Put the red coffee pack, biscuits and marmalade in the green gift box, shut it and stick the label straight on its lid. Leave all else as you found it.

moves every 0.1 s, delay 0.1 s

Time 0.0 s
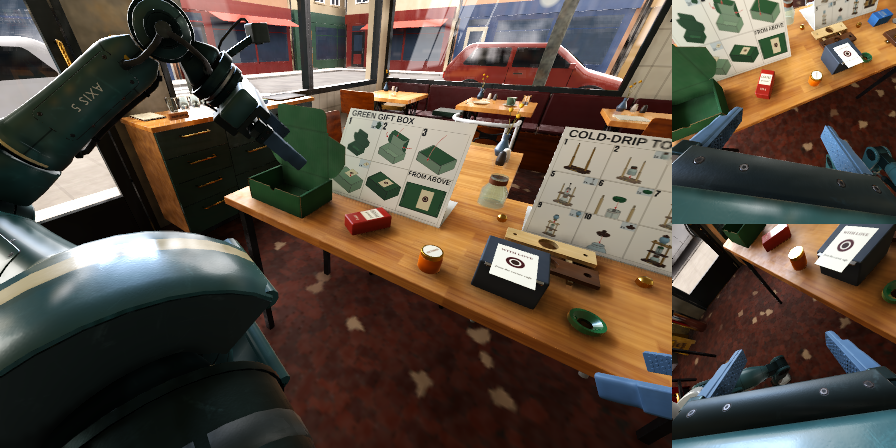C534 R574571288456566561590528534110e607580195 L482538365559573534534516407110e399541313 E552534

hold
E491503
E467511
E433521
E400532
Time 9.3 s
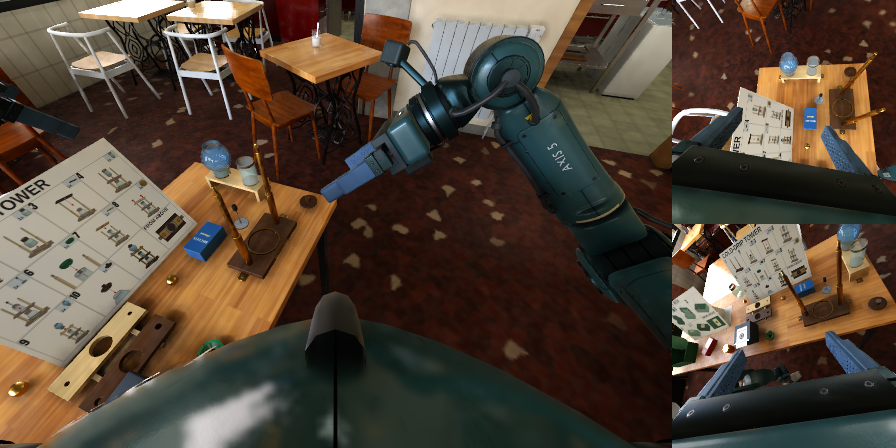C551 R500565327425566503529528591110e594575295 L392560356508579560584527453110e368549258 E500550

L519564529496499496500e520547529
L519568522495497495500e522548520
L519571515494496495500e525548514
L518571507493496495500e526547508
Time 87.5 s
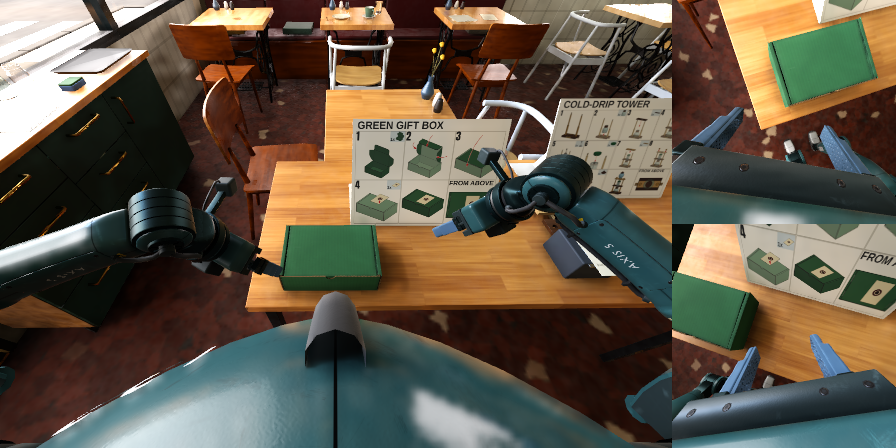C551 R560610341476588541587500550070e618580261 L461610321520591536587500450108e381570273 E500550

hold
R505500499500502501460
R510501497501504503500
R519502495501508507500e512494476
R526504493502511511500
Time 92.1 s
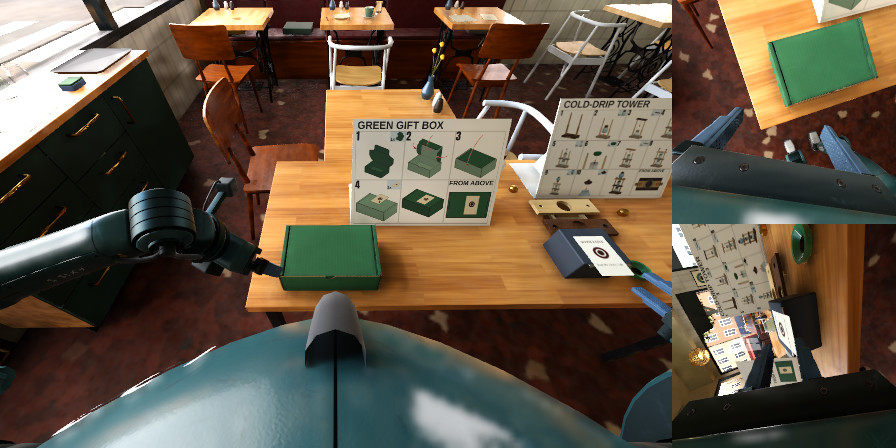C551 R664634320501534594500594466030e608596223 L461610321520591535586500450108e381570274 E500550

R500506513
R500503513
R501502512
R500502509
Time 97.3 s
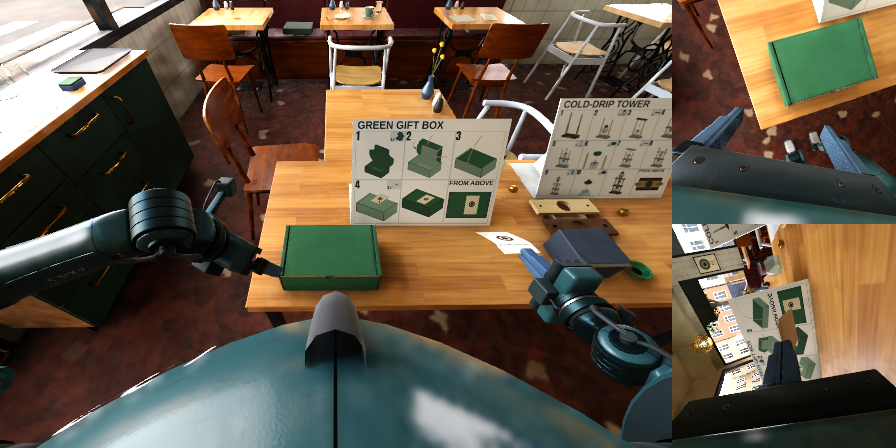C551 R592616328501529596500596471000e628565219 L461610321520591535586500450108e381570274 E500550

R446500504501500500500
R446501504501500500500
R445501504501500500500
R445501504501500500500
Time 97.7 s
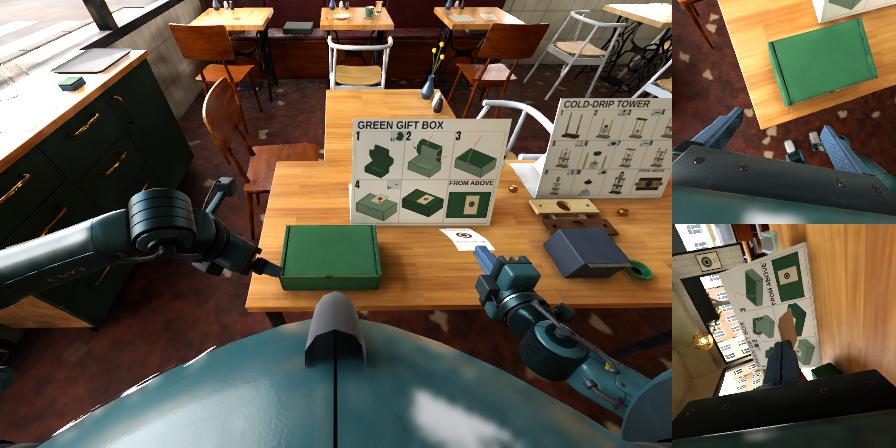C551 R569616330502528596500596472000e618584224 L461610321520591535586500450108e381570274 E500550

R445500504501500500500
R446500504501500500500
R446501504
R446501504501500500500
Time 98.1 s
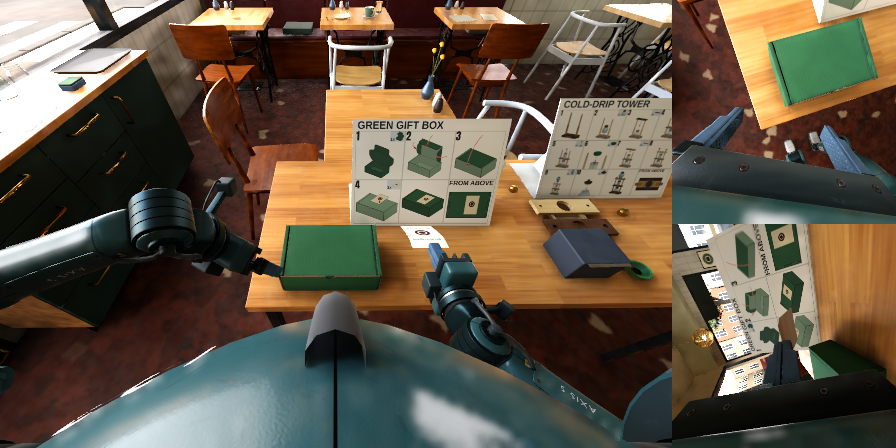C551 R544616332502527596500596473000e600603228 L461610321520591535586500450108e381570274 E500550

R446501505
R446501505
R445502504501500501500
R445502504e457513520
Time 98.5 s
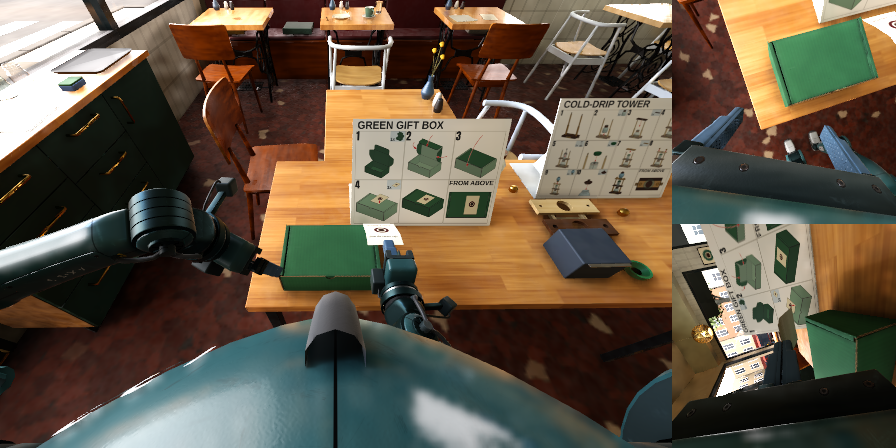C551 R521616334502525597500597475000e578614234 L461610321520591535586500450108e381570274 E500550

R448503505e469507533
R462509508e481502533
R477515509500499500500e488500521
R490511506 L500500500
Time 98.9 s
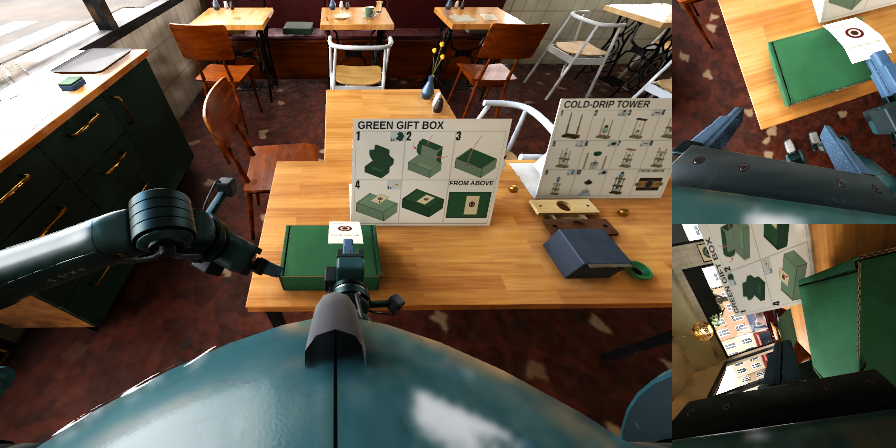C551 R504620337502524597500597476000e568616245 L461610321520591535586500450108e381570273 E500550

hold
hold
R500500500
R500501499
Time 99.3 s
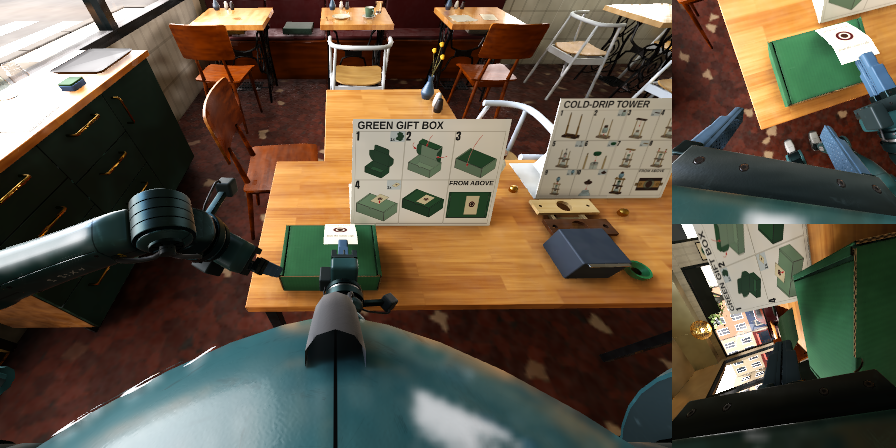C551 R503621338501524597500597476000e567616246 L461610321520591535586500450108e381570274 E500550

R499504499
R498507498
R496512496500499500500e504499503
R496516494500498500500e506499503
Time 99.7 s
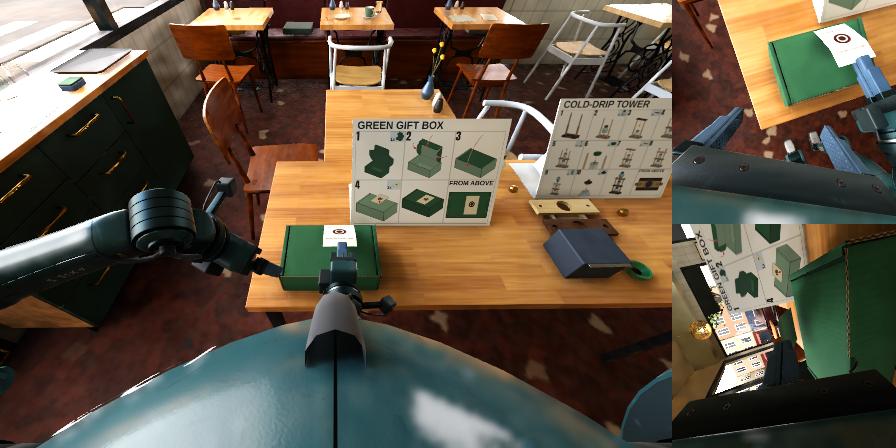C551 R502624336501524597500597476000e568616246 L461610321520591535586500450108e381570274 E500550

R498518494e504500499
R499517494e502500497
R500515495e502500500
R500512496e503499503
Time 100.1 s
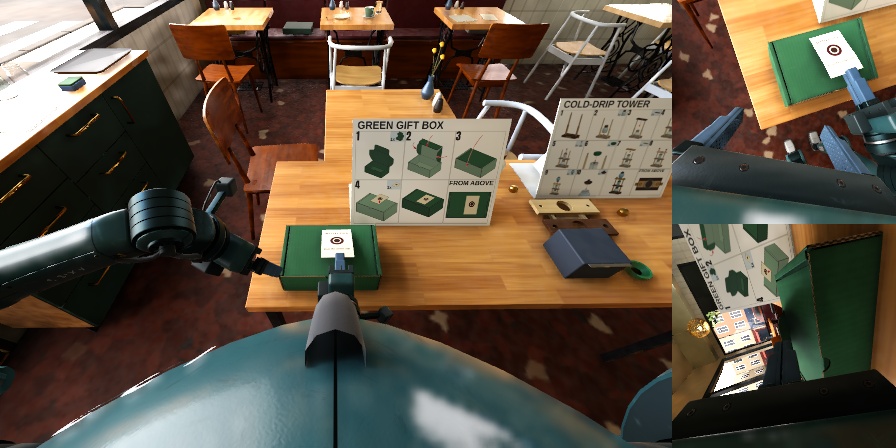C551 R501631334499524597500597476000e569616246 L461610321520591535586500450108e381570274 E500550

R500511498
R500509498
R500507498
R500504499
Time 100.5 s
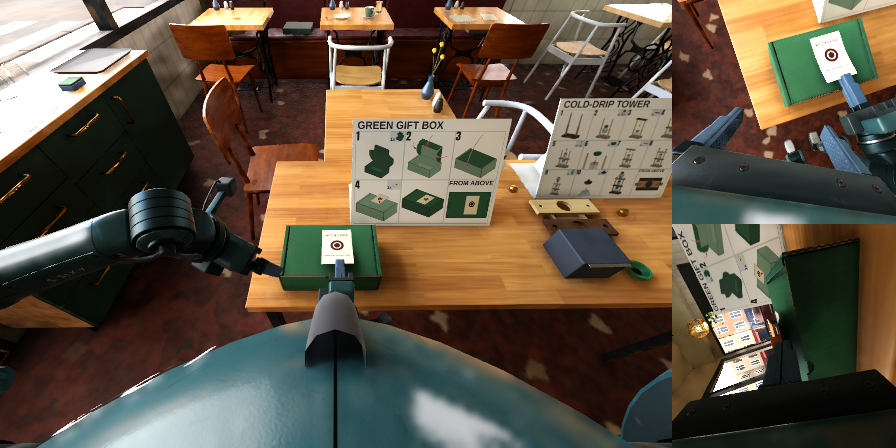C551 R501635333499524597500597476000e569616246 L461610321520591535586500450108e381570274 E500550

hold
R500501500
hold
hold
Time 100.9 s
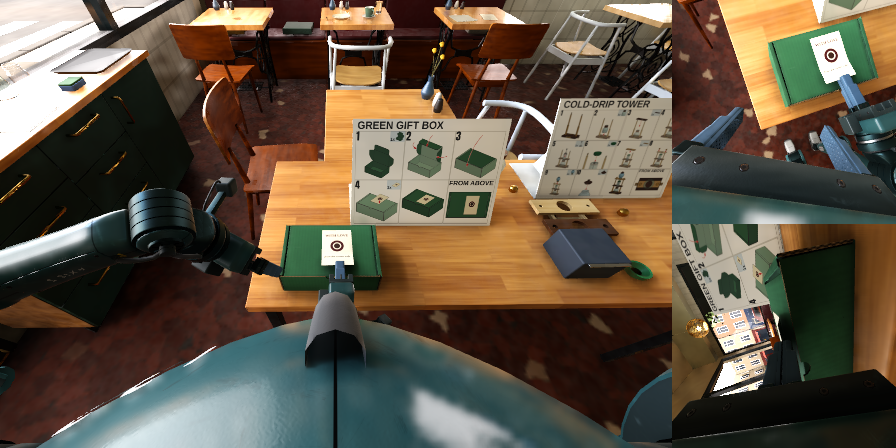C551 R501635333499524597500597476000e569616246 L461610321520591535586500450108e381570274 E500550

hold
Re504499508
Re507497515
R499500500500500500514e507496517
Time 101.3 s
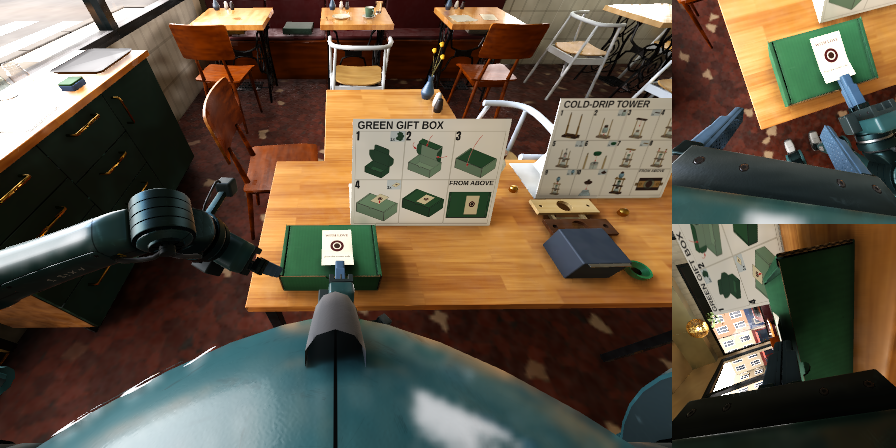C551 R501635333500524597500597476000e571615249 L461610321520591535586500450108e381570274 E500550

R499500500e505497512
R500499500
R500499499
R500499499
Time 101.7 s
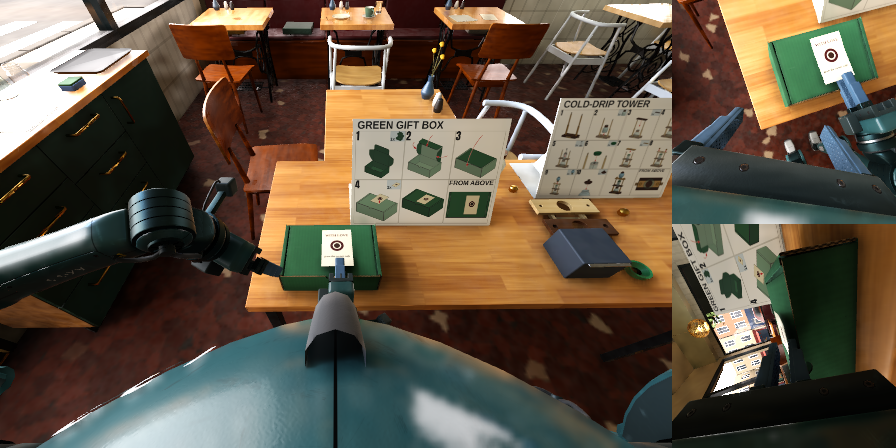C551 R501634333500524597500597476014e572614252 L461610321520591535586500450108e381570274 E500550

R500497499
R500496498
R500497495
R500498491
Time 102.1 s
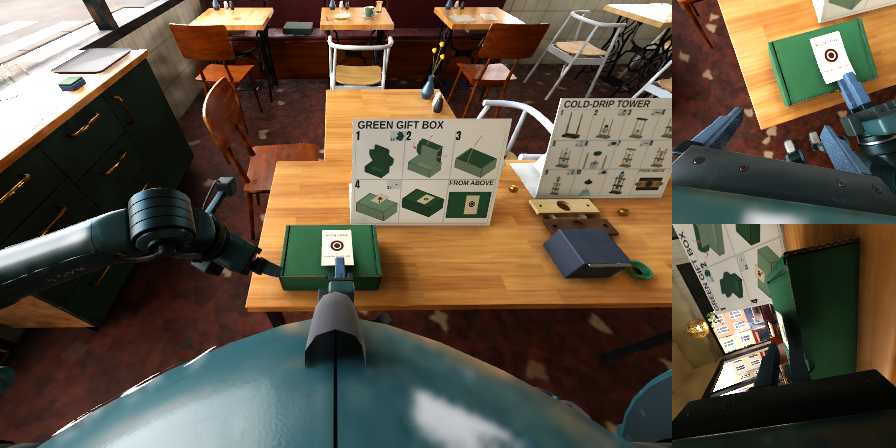C551 R501633332500524597500597476014e572614252 L461610321520591535586500450108e381570274 E500550

R500499488
R500500487
R500500490
R500500494
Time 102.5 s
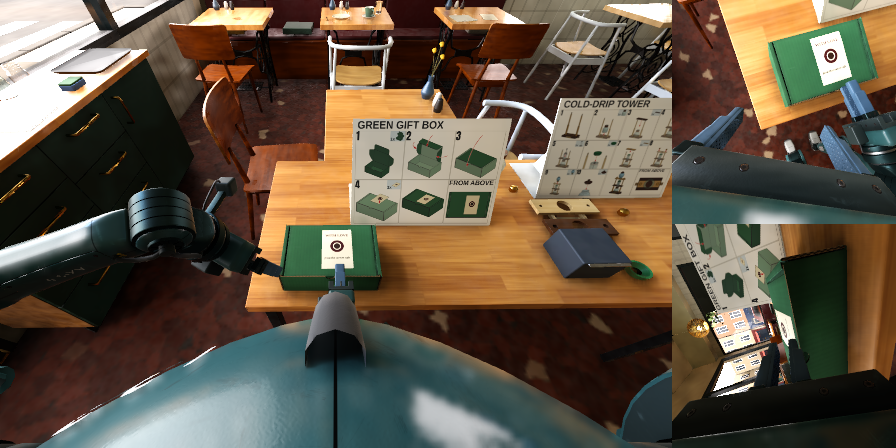C551 R501633327500524597500597476014e573614249 L461610321520591535586500450108e381570274 E500550

R500500497
hold
hold
R501496502500500500486
R503491506500501500500
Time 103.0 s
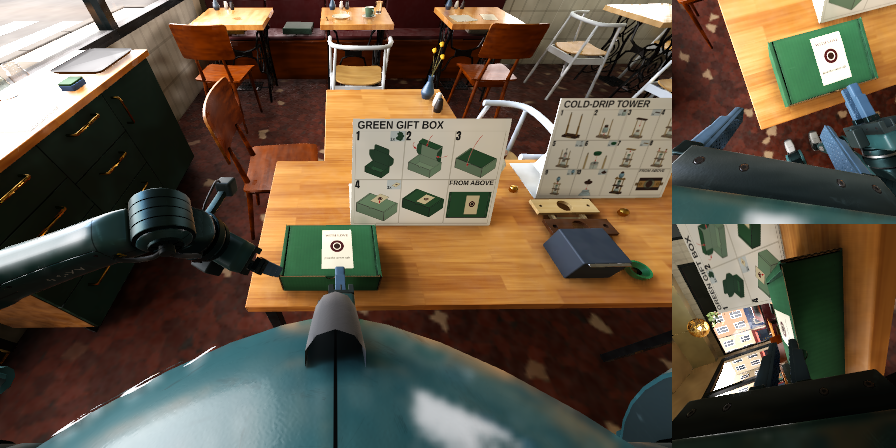C551 R501633326500524597500597476014e573615248 L461610321520591535586500450108e381570274 E500550

R504489513497501500500
R503492520493501500500
R502498527488501500500
R501504531484501500500
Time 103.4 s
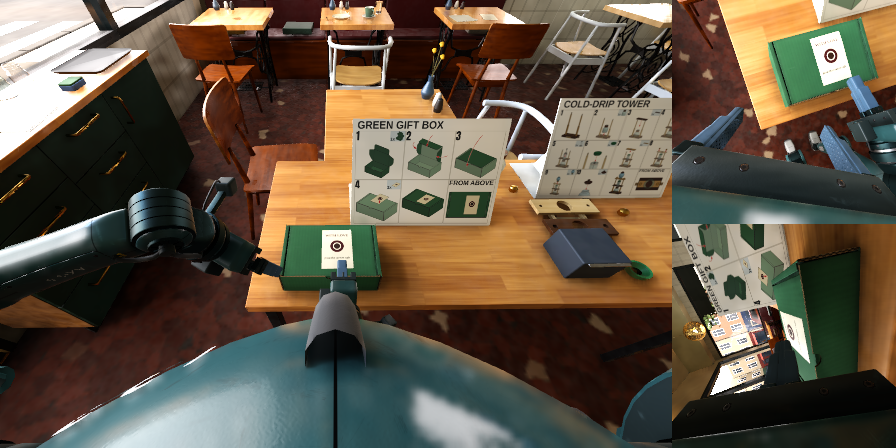C551 R503629333501531595500595469000e572614253 L461610321520591535586500450108e381570274 E500550

R500506533482500501500e489494527
R500507532482500501500e489492530
R500507532482500500500e487492530
R500507530482500500500
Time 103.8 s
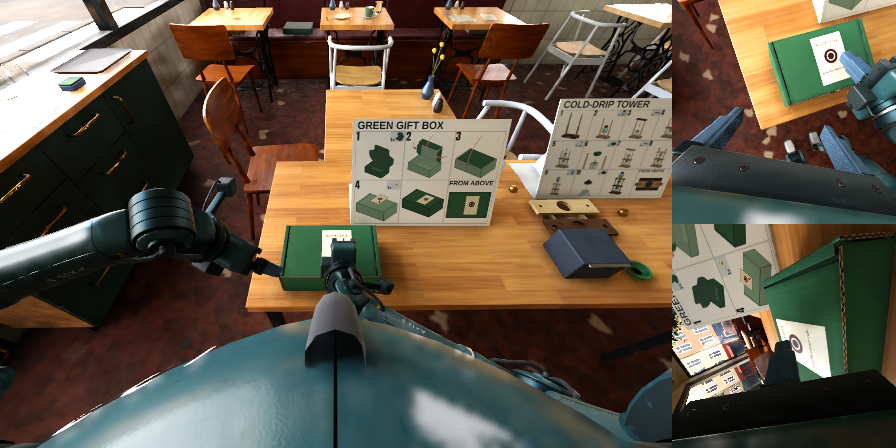C551 R503632347502555584499584445000e566611265 L461610321520591535586500450108e381571274 E500550

R499507525485499501500
R500509518489500501500
R501510509494500500500
R500511503
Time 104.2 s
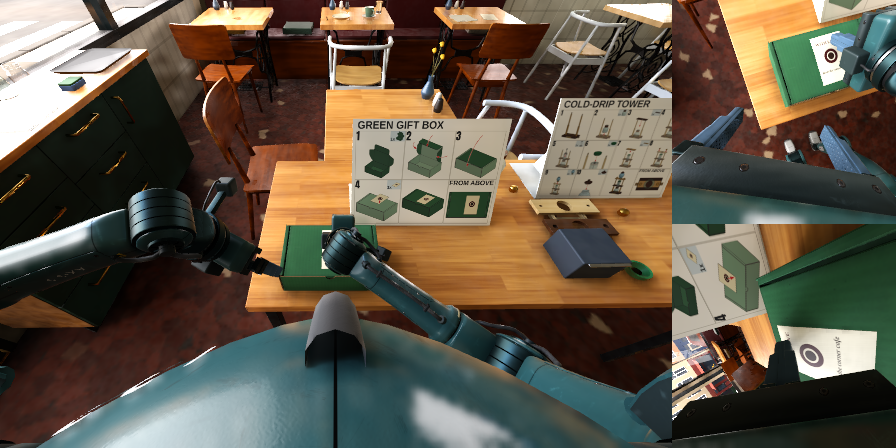C551 R503635357501570571499571430000e562608272 L461610321520591535586500450108e381570274 E500550

R500509500
R500510500
hold
R500510499
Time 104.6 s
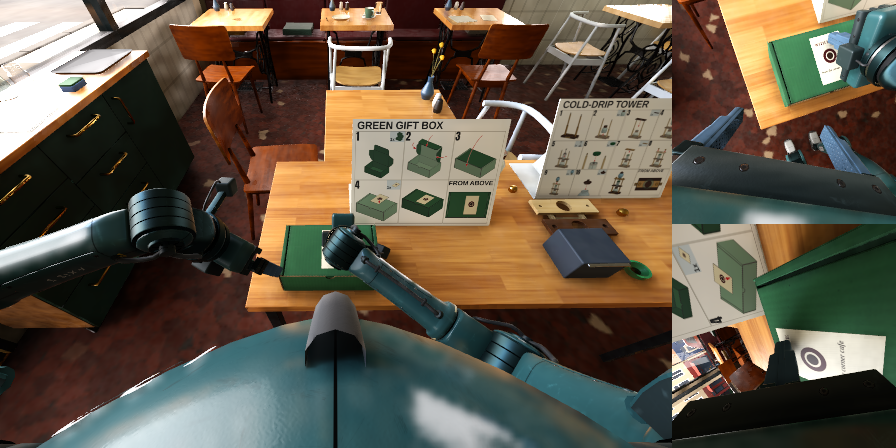C551 R503636358501570572499572430000e562609273 L461610321520591536586500450108e381570274 E500550

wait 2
R500506499
R500502497
R500498492
R500493485
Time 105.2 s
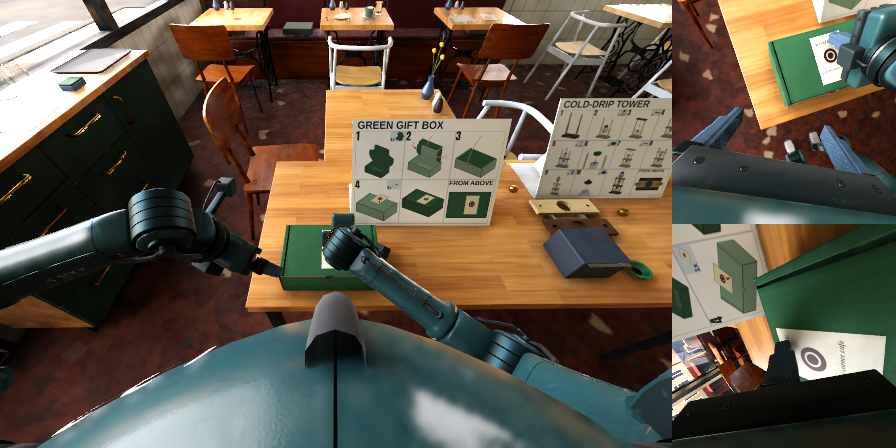C551 R503636357501570571499571430000e563609272 L461610321520591535586500450108e381570273 E500550

R500493480
R500498478
R500505485
R500509493
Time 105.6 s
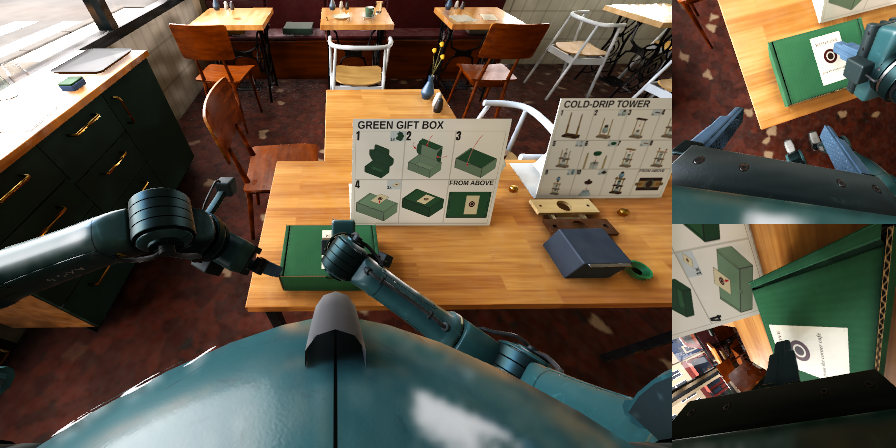C551 R503634348501571571499571429000e564611267 L461610321520591535586500450108e381570274 E500550

R500509498
R500505499
R500501499
R500497496
